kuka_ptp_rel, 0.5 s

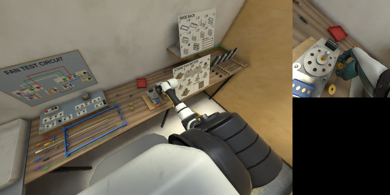R joints 9 27 81 30 -54 -5, 486 -412 844, 0 0 -100, 100 0 0, 28, tips 15 26 124, 24 68 126, 6 69 125, -10 42 58, -22 41 52. Torso joints 459. Base. Head -29 55. Camera 54 -38 1553, 50 -28 -82, -49 -87 0

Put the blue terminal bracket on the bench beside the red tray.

PTP_REL {A1 -0.37, A2 0.64, A3 2.07, A4 0.00, A5 -1.47, A6 1.14}
GRIP(29.7)
SET_middle({middle_x 0.0, middle_y -1.5, middle_z 0.9})
SET_ring({ring_x 0.1, ring_y 0.3, ring_z 3.3})
SET_little({little_x 0.5, little_y -1.8, little_z 4.1})
